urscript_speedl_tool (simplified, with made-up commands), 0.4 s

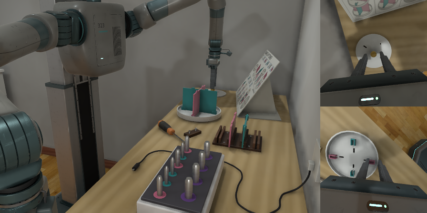R -201 416 319, 0 100 1, -17 -1 99, 33. L 315 405 1564, 1 100 0, -34 0 -94, 48. Base. Camera 456, 0 32 95, 100 1 0

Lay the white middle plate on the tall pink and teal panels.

right: speedl(in_tool([-0.042, 0.063, -0.178, 0.00, -0.01, -0.22]), a=5)
right: rq_move(209)
left: speedl(in_tool([0.000, 0.000, 0.000, 0.00, 0.00, 0.00]), a=5)
left: rq_move(159)
set_base([0.000, 0.000, 0.000])
